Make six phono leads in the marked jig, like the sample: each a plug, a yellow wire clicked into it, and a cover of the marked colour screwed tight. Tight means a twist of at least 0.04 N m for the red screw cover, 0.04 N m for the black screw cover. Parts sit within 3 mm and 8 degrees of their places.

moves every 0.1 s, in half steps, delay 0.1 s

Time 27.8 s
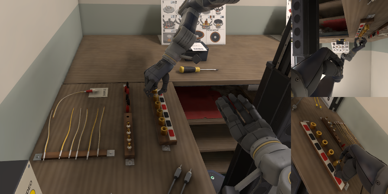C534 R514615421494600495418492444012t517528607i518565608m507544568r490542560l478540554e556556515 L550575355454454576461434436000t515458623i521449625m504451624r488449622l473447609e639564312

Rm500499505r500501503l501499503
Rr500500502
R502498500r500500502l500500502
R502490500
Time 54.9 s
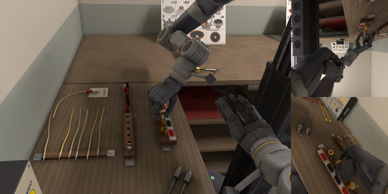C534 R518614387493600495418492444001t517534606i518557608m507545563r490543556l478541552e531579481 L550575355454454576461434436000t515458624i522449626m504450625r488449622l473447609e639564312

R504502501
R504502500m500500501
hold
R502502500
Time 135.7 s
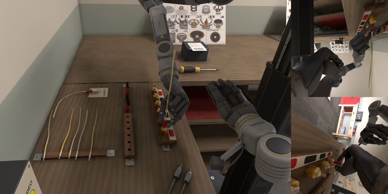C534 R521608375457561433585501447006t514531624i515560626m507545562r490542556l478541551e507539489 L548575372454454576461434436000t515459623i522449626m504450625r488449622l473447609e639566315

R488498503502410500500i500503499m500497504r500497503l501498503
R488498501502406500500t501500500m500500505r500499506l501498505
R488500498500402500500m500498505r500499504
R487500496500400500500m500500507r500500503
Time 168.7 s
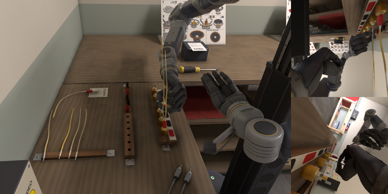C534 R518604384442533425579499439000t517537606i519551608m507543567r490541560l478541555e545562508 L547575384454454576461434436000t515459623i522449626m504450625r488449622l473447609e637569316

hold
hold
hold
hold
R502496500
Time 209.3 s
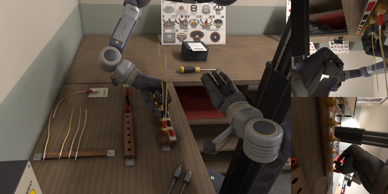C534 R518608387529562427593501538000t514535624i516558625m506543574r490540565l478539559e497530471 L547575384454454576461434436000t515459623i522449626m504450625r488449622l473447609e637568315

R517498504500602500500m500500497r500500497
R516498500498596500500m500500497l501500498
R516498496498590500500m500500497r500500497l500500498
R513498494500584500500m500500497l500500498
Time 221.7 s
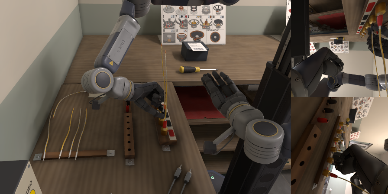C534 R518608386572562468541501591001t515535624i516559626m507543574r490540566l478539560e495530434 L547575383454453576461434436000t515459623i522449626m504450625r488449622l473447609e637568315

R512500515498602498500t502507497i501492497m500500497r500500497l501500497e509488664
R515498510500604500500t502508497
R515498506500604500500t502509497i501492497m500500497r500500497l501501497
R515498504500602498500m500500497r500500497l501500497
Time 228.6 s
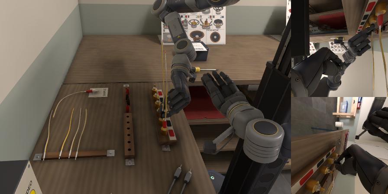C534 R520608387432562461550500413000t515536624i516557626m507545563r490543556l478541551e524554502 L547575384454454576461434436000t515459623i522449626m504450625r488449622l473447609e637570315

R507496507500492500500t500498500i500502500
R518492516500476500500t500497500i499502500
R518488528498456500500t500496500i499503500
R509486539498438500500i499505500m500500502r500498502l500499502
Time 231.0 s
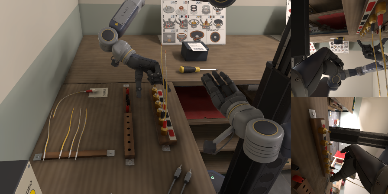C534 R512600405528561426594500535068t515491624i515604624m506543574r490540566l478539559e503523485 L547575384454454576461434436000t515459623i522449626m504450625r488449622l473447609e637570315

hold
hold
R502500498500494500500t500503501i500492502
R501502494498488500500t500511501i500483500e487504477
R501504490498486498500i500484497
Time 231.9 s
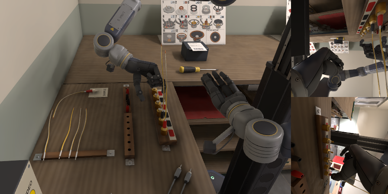C534 R512601402539559429588500548044t516504624i515581615m506543574r490540566l478539559e499525477 L547575384454454576461434436000t515459623i522449626m504450625r488449622l473447609e637569315

R501508480496482497500t500511487i501491498
R503508477496482499500t501512493i502488500
R503508477496482499500t501510498i500495500
R501510480498482498500t501511499i500495500
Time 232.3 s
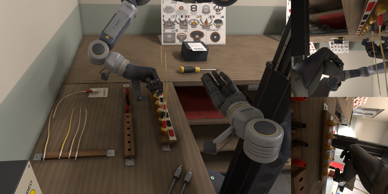C534 R513603398548556433581499558024t516517608i517570608m506543574r490540566l478539559e496530468 L547575384454454576461434436000t515459623i522449626m504450625r488449622l473447609e637569315

R503510479498480498500
R504508481496482499500t501506500
R502506482496484497500t500497499i501497499r500500499
R502506484498484496500t500498500i500499500r500500501
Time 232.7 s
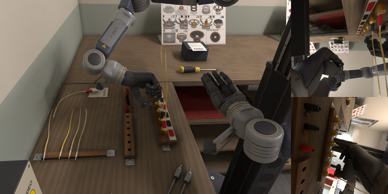C534 R513605393560554440571500571008t517530607i518563608m506543574r490540566l478539559e495533458 L547575384454454576461434436000t515459623i522449626m504450625r488449622l473447609e637569315

R502506488498484498500i500499500r500500501
R503504492496484499500t500503499i500497499m500500499r500500499l501501499
R503502492498486498500t500501500i500500499m500500501r500500499l501500500
R503502492500488500500t500502499i500498499m500500499r500500499
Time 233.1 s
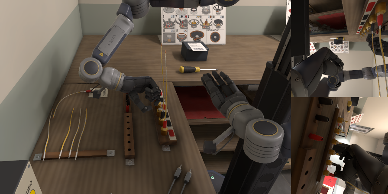C534 R514606390568550447561500579009t517529606i518561608m506543574r490540566l478539559e495536449 L547575384454454576461434436000t515459623i522449626m504450625r488449622l473447609e637569315

R507504493500488500500t500501501i499502501m500500501r500500501l500500501
R511506491500486500500i500501501
R513504490500486500500
R515504490500486502500
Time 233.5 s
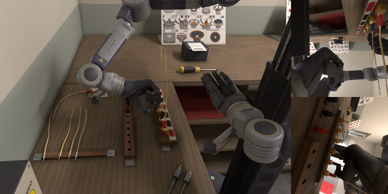C534 R515607388573550454553500585007t517531607i518562608m506543574r490540566l479539560e495538443 L547575384454454576461434436000t515459623i522449626m504450625r488449622l473447609e637569315

R517506490498486502500
R519506490498488500500
R519504492500492500500
R517502494500494500500
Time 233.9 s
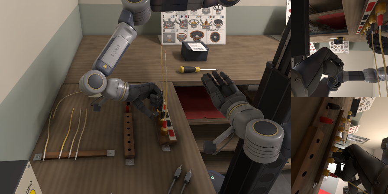C534 R518608386577550462544500590007t517531607i518562608m506543574r490540566l479539560e496539437 L547575384454454576461434436000t515459623i522449626m504450625r488449622l473447609e637569315

R514500496500496500500
R510500499
R504500500500498500500
hold
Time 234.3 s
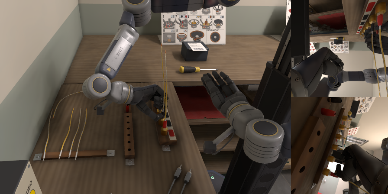C534 R521609385579550464541500591007t517531607i518562608m506543574r490540566l479539560e496539435 L547575384454454576461434436000t515459623i522449626m504450625r488449622l473447609e637569315

hold
hold
hold
R502498504
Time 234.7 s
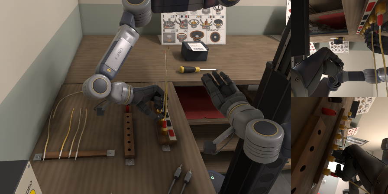C534 R521609385579550465541500591007t517531607i518562608m506543574r490540566l479539560e496539435 L547575384454454576461434436000t515459623i522449626m504450625r488449622l473447609e637569315

hold
R500498502
hold
hold
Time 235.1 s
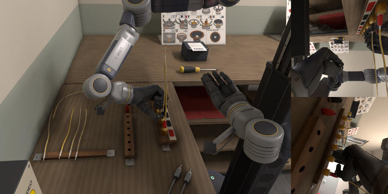C534 R521609385579550465541500591007t517531607i518562608m506543574r490540566l479539560e496539435 L547575384454454576461434436000t515459623i522449626m504450625r488449622l473447609e637569315

hold
hold
Rt500505500i500495500
hold
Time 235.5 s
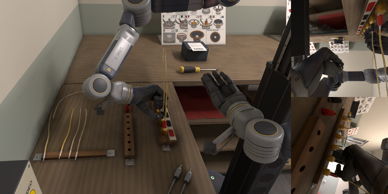C534 R521609385579550465541500591007t517531607i518562608m506543574r490540566l479539560e496539435 L547575384454454576461434436000t515459623i522449626m504450625r488449622l473447609e637569315

R502498502i500495500
Rt500502500i500495500
Rt501502497i501496497m500500499r500500499l500500499
Rt501509493i502490493m500500497r500500497l500500498
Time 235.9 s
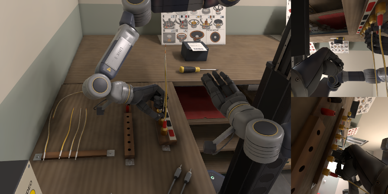C534 R521609385579550465541500591000t517535607i518557609m506543574r490540566l479539560e496539435 L547575384454454576461434436000t515459623i522449626m504450625r488449622l473447609e637569315

Rt503516489i504484488l501500497
Rt502519489i504482489m500500497r500500497
Rm500500497r500500497l501501497
R500500502i504482488m500500497r500500497
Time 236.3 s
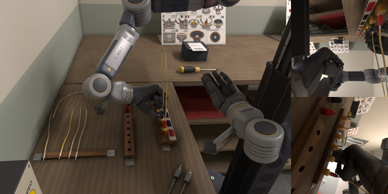C534 R521609385579550465541500591000t518536606i519556607m506543571r490540563l479539557e496539435 L547575384454454576461434436000t515459623i522449626m504450625r488449622l473447609e637569315

R502502502500508500500m500500497r500500497l500500498e497494508
R502502502500538500500m500500497r500500497l500500498
R502504504500568502500
R502504504498582502500m500500497r500501497l500501498
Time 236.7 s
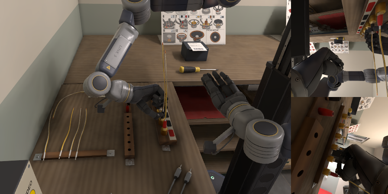C534 R521609385574550456551500586000t517536606i519556608m507543567r490540560l479540554e495538440 L547575383454453576461434436000t515459623i522449626m504450625r488449622l473447609e637570315

R502504504498584500500
R502502502498584500500e531502637
R502502502500584500500m500501498r499501499l500501499
R500502502500584500500
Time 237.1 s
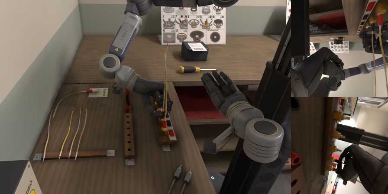C534 R520609384534550421592501540000t517536606i519556608m507543564r490541557l479541552e498538471 L547575384454454576461434436000t515459623i522449626m504450625r488449622l473447609e637569315

R500502502500576500500
R498502502498546500500m500501500r500502499
R498500500498516500500
R496500500500504500500
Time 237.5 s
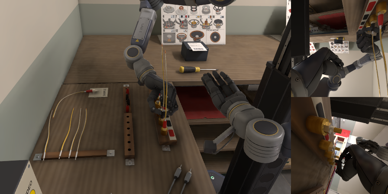C534 R519609383492550414600500491000t516536606i519556608m507545563r490542556l478542551e509540491 L548575384454454576461434436000t515459623i522449626m504450625r488449622l473447609e637569315

hold
hold
Rt503516490i503484489
R498498502500494502500t501507496i501493496
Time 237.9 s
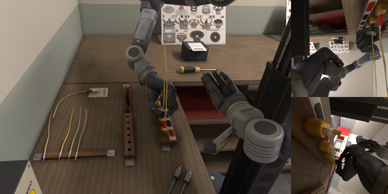C534 R519609383491550414599500490000t517536606i519556608m507545563r490543556l478542551e509540491 L547575384454454576461434436000t515459623i522449626m504450625r488449622l473447609e637569315

R496500502500456502500t500499500i499500500
R496500500500416502500t500498500i500502500
R496500499500396500500t500497500i500503500e430486344
R498498496500390500500t500496501i500504499
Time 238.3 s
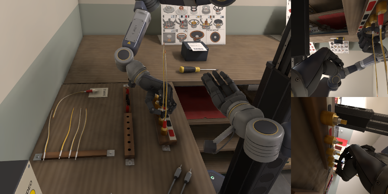C534 R519609384519550415598501522001t517535606i518557609m507545563r490543556l478542551e502539480 L547575384454454576461434436000t515459623i522449626m504450625r488449622l473447609e637569315

R500498496502390500500t500496500i499505499m500499504r500498504l500499501
R503498496502394502500t500498500m500500506r500499503l501498505
R506496497500430500500t501500499m500500506r500498507l500499504
Rt501500500m500500506r500500504l500499502
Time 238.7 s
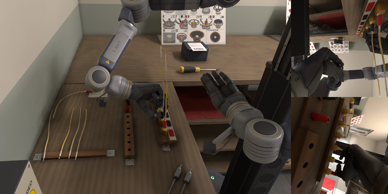C534 R521609385574550456551500586008t517531606i518563607m507544567r490542559l478540553e495539441 L547575384454454576461434436000t515459623i522449626m504450625r488449622l473447609e637569315

R502500504500496500500m500499505r500500503l500500502
Ri500499500m500500502r500500502
Rm500500502r500500502
Rt500505500i500495500r500499503l501499503
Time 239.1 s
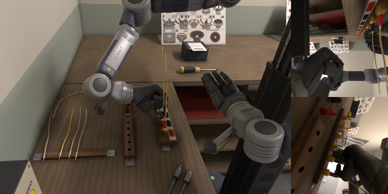C534 R521609385579550464541500591008t517531606i518563608m507544573r490541563l478540556e496539435 L547575384454454576461434436000t515459623i522449626m504450625r488449622l473447609e637569315

hold
R502498502i501495500
Ri501495500
Rt500498499i500499499
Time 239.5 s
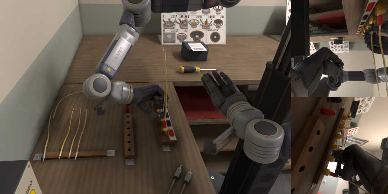C534 R521609385579550465541500591001t517535607i518559608m507544574r490540566l479539559e496539435 L547575383454454576461434436000t515459623i522449626m504450625r488449622l473447609e637569315

Rt501506496i501493496m500500498r500500498l500501499
Rt502514492i503487491m500500497r500500497l501500497
Rt503519489i504483489m500500497r500500497l501500497
Rm500500497r500500497l501500497
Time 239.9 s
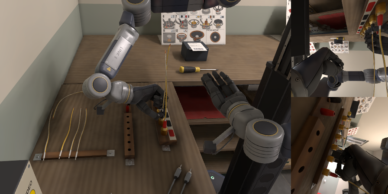C534 R521609385579550464541500591000t518536606i519556607m507544572r490540565l479539558e496539435 L547575384454454576461434436000t515459623i522449626m504450625r488449622l473447609e637569315

R502500502t502518489i504482489m500500497r500500497
R502502502500510500500t502514492i503486491m500500497r500500497l500500498
R502504504500542500500t501509495i502490494m500500497r500500497l500500498e492496567
R502504504498570502500m500500497l500501498
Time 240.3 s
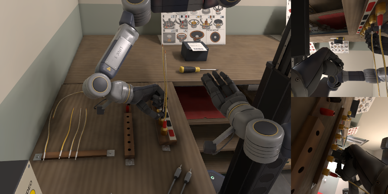C534 R521609385578550462544500590000t518536606i519556608m507544568r490540561l479539555e496539436 L547575383454454576461434436000t515459623i522449626m504450625r488449622l473447609e637569315

R500504504498582502500t502511494i503488493m500500497r500501497l500501498
R502502504500584500500t503514492i503487492m500500497l500501498
R502502502500584498500t503516490i503485491e533502637
R502502500500584500500t504518489i504484490m500501498r499501499l500501499
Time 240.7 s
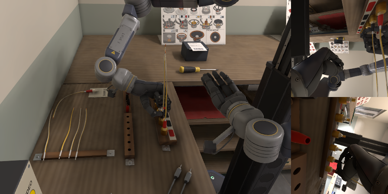C534 R520609384545551426585501552000t517536606i519556607m507544565r490541558l479540552e497538465 L547575384454454576461434436000t515459623i522449626m504450625r488449622l473447609e637569315

R500502502500584500500t504519487i504483489
R500500502498574500500r500501499l500501499
R498500500498544500500r500501499
Ri504483490
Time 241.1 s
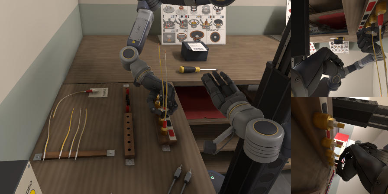C534 R519609384496550414600500496000t516535607i519556607m507545563r490542557l478541551e508540490 L547575384454454576461434436000t515459623i522449626m504450625r488449622l473447609e637569315

hold
hold
Rt503513492i502488494
R496498500500494502500t501503499i501497499
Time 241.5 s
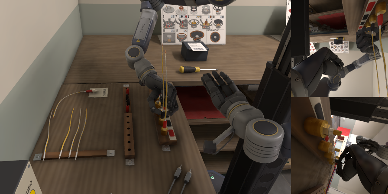C534 R519609384491550414599500490000t516536607i519556607m507545563r490542556l478542551e509540492 L547575384454454576461434436000t515459623i522449626m504450625r488449622l473447609e637569315

R496500502500458502500t499499500i499501500
R494502501500418502500t499497500i498502499
R496500499500396500500t500496500i499503499e428486342
R498498496502390502500t500496500i499504500
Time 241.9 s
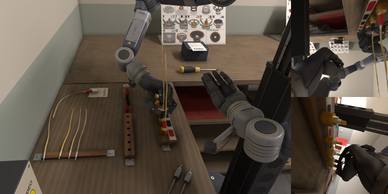C534 R519609384518550415598500521002t516534607i519558608m507545563r490542556l478542551e502539480 L547575384454454576461434436000t515459623i522449626m504450625r488449622l473447609e637569315

R501498496500388502500m500499503r500499502l500499501
R503496496500394500500t501499499m500499506r500497503l501498505
R504496498502430500500t501500500i500501500r500499506l500499504
Ri500501500m499500506r500499504l501498504
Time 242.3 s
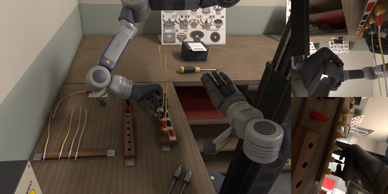C534 R521609385574550455552501586007t516531606i518561608m507544566r490541558l478540552e495539441 L547575383454454576461434436000t515459623i522449626m504450625r488449622l473447609e637569315

Rm499500505r500500503l500499504
Rm500500502r500500502l501499504
Rm500500502r500500502l500501503
Rm500500502r500500502l500500502
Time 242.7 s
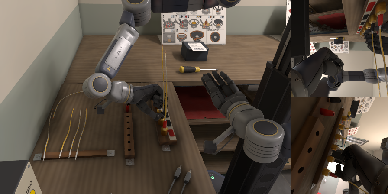C534 R521609385579550464541500591007t517531607i518563608m506544572r490540563l479539558e496539436 L547575384454454576461434436000t515459623i522449626m504450625r488449622l473447609e637569315

Rr500500502
R504500500r500500502
R502500500m500500501
hold
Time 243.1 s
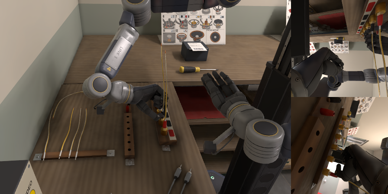C534 R521609385579551464541500591007t517531607i518563608m506544573r490540565l478539560e496539435 L547575383454454576461434436000t515459623i522449626m504450625r488449622l473447609e637569315

hold
hold
hold
Rt500504500i500497500
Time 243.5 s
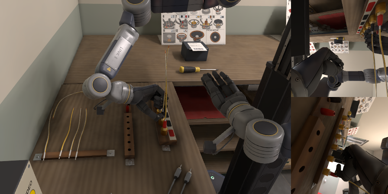C534 R521609385579550464541500591007t517531607i518563608m506544574r490540566l478539560e496539435 L547575384454454576461434436000t515459623i522449626m504450625r488449622l473447609e637569315

Rt501505499i501495500
R502498502
Rt500503500i500495500
Rt500500501i500497500
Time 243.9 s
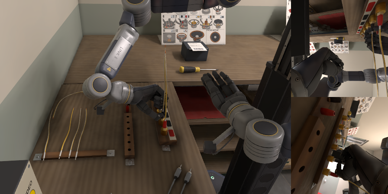C534 R521609385579550464541500591001t518535606i519559608m506544574r490540566l478539560e496539435 L547575384454454576461434436000t515459623i522449626m504450625r488449622l473447609e637569315

Rt501503497i501494496m500500499r500500499l501501499
Rt502511493i503488492m500500497r500500497l501500497
Rt503517488i504483488l501500497
Rt502518489i504482489m500500497r500500497l501500497
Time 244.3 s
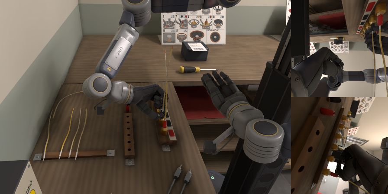C534 R521609385579550464541500591000t518536605i519556607m506544573r490540565l479539559e496539435 L547575384454454576461434436000t515459623i522449626m504450625r488449622l473447609e637569315

R502500502m500500497r500500497l501500497
R502502502500502500500t502518489i504482488m500500497r500500497
R502504502500530500500m500500497r500500497l500500498
R502504504498564500500m500500497r500501497l500500498e491496606
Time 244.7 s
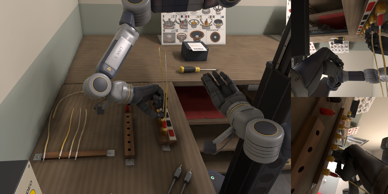C534 R521609385578550464542500591000t518536606i519556608m506544569r490540561l480539555e496539436 L547575384454454576461434436000t515459623i522449626m504450625r488449622l473447609e637569315

R502504504498580500500
R502504502500584500500m500500497r500501498l500501498
R500502502500586500500
R500502500500586500500
